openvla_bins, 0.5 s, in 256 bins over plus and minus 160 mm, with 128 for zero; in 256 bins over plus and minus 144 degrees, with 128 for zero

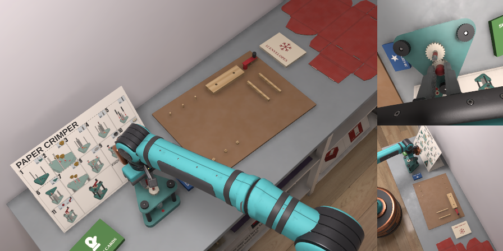R -129 173 1420, 7 57 82, -76 57 -33, 16. Camera 1403, -7 -57 -82

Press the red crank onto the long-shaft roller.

128 125 125 128 128 128 62
